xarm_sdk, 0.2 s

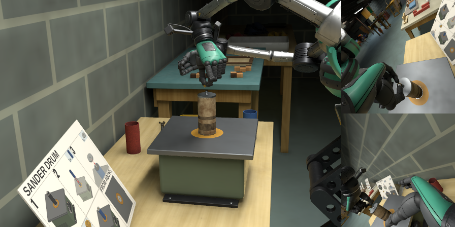R 522 -228 337, -26 95 -18, 96 27 -1, 96, tips 15 -12 123, 21 106 124, 4 106 125, -13 107 122, -28 104 102. L 452 7 312, -1 0 -100, 53 -85 -1, 2, tips 19 -32 109, 19 -54 106, 7 -45 63, -10 -43 56, -22 -42 51. Base. Camera 237 1272 633, 24 -92 -30, -97 -24 -4
right.set_servo_cartesian([522.2, -227.6, 336.9, -178.3, -79.5, 103.8])
right.set_gripper_position(850)
right.move_thumb(15.1, -12.1, 123.1)
right.move_index(21.1, 105.7, 124.2)
right.move_middle(4.0, 106.4, 125.3)
right.move_ring(-12.5, 106.8, 121.6)
right.move_little(-28.1, 104.4, 102.2)
left.set_servo_cartesian([452.1, 6.8, 312.1, -179.5, 0.2, 31.8])
left.set_gripper_position(21)
left.move_thumb(18.7, -32.2, 108.5)
left.move_index(19.1, -54.5, 105.7)
left.move_middle(6.5, -44.7, 62.9)
left.move_ring(-10.2, -42.9, 56.0)
left.move_little(-21.9, -41.7, 51.1)
base.move(0.0, 0.0, 0.0)

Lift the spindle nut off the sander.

right.set_servo_cartesian([522.1, -227.6, 336.9, -178.3, -79.5, 103.8])
right.move_thumb(14.9, -12.0, 123.1)
right.move_index(21.1, 105.6, 124.3)
right.move_middle(3.9, 106.3, 125.3)
right.move_ring(-12.6, 106.7, 121.6)
right.move_little(-28.2, 104.3, 102.2)
left.set_servo_cartesian([452.3, 6.6, 311.7, -179.5, 0.2, 31.8])
left.set_gripper_position(0)
left.move_thumb(19.8, -44.2, 100.5)
left.move_index(20.1, -49.5, 104.6)
left.move_middle(6.5, -44.8, 62.8)
left.move_ring(-10.6, -42.5, 55.6)
left.move_little(-21.5, -41.7, 51.1)
base.move(-0.1, 0.0, 0.0)
